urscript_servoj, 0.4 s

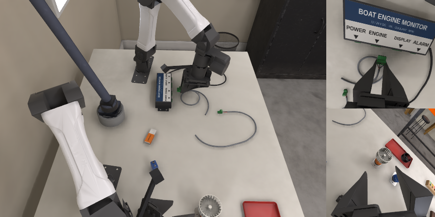R joints -52 -22 146 43 39 66, 293 -343 915, 71 36 -61, 70 -48 53, 75. L joints 27 9 117 59 87 34, 254 163 832, -11 -1 -99, -13 99 1, 19. Camera 277 -541 1524, -9 64 -76, 99 15 1
servoj([-0.9099, -0.3881, 2.5395, 0.7451, 0.6817, 1.1484]) # right
rq_move(0) # right
servoj([0.4690, 0.1539, 2.0481, 1.0345, 1.5131, 0.5991]) # left
rq_move(189) # left

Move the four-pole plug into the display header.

servoj([0.3821, 0.1023, 2.1273, 1.0521, 1.4977, 0.5265]) # left
rq_move(205) # left
